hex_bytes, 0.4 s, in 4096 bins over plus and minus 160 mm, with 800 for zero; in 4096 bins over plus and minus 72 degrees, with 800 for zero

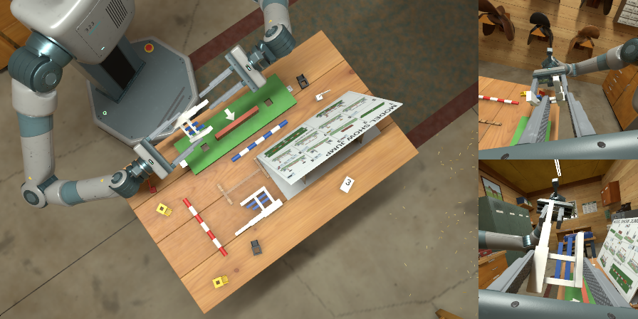R -148 1243 277, 75 -6 66, 64 33 -69, 89. L -83 1164 344, -77 38 -52, -64 -34 69, 33. Base. Camera 2292, 0 99 14, 100 -1 0

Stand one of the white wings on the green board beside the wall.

8008008008008008006197FC81FA0D80280480ABD4800800800
